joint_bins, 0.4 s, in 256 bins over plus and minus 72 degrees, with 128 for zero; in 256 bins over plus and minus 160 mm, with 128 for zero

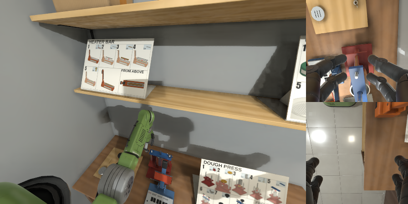R joints 70 -20 91 42 118 150 46, 219 -582 233, 0 0 -100, 100 3 0, 126, tips 18 -74 147, 18 74 147, -18 74 147, -18 -74 147. L joints 2 -2 91 20 126 140 -64, 544 211 248, 0 0 -100, 99 -15 0, 36, tips 19 26 146, 18 -26 146, -18 -26 146, -18 26 147. Torso joints 747. Base. Camera 118 28 860, 82 28 -49, 32 -95 0

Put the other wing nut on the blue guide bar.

128 128 128 128 128 128 128 255 128 128 128 128 128 128 128 128 128 128 128 128 142 131 104 139 140 110 144 73 128 128 128 128 128 128 128 128 128 128 128 128 128 128 128 128
